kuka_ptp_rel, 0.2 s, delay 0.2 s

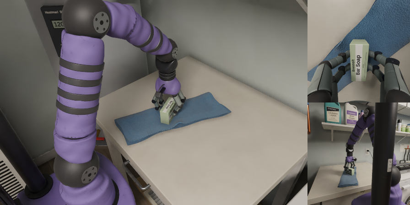R joints -13 17 2 116 -1 47 -104, 458 105 948, 0 0 -100, -50 87 0, 34, tips 19 -24 146, 18 26 146, -18 25 147, -18 -25 146. Torso joints 506. Camera 18 -472 1582, 42 65 -63, 80 -60 -9

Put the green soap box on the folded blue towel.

PTP_REL {A1 0.28, A2 -2.39, A3 0.22, A4 -2.06, A5 0.10, A6 4.46, A7 -0.15}
GRIP(64.5)
SET_thumb({thumb_x 0.0, thumb_y -12.1, thumb_z 0.0})
SET_index({index_x 0.0, index_y 10.9, index_z 0.0})
SET_middle({middle_x 0.0, middle_y 10.9, middle_z 0.0})
SET_ring({ring_x 0.0, ring_y -12.7, ring_z 0.0})
